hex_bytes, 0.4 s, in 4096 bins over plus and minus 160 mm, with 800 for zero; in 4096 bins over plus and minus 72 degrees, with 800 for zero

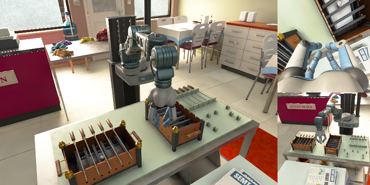R 76 449 573, 0 100 0, 66 0 -75, 23, tips 0 -21 157, 21 0 157, 0 21 158, -21 0 157. Base. Camera 623, -2 49 87, 100 3 0

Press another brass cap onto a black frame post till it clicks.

41441A8007F97FE865DB5800800800800800800800800800800800800800800800
